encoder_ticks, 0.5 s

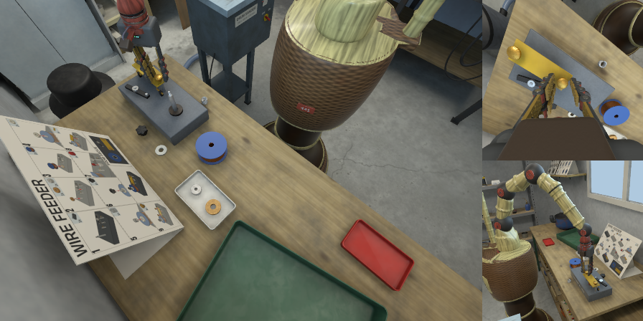R joints 57 21 37 87 0 34 105, 343 -475 893, 0 -1 -100, -31 95 -1, 34. Torso joints 268. Camera 748 3 1438, -40 -17 -90, -43 90 2
2694,2290,2468,3041,2049,2432,3247,34,268

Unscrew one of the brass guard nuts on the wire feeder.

2691,2294,2466,3037,2043,2439,3789,14,268
